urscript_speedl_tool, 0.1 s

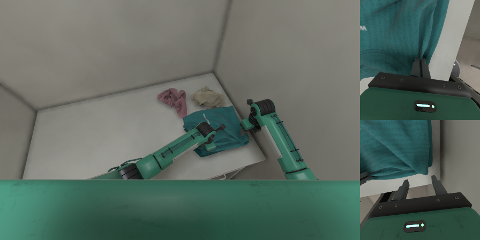R 357 723 386, 8 100 2, 95 -8 30, 62. L 164 816 346, 25 97 8, 30 0 -95, 4. Base. Head 0 57. Camera 1717, 0 84 54, 100 0 0

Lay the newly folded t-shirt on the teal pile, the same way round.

speedl(in_tool([0.000, 0.000, 0.000, 0.00, 0.00, 0.00]), a=5) # right
rq_move(112) # right
speedl(in_tool([-0.001, 0.008, -0.070, 0.00, 0.00, 0.00]), a=5) # left
rq_move(255) # left
set_base([0.000, 0.000, 0.00])
set_head([0.00, 0.00])
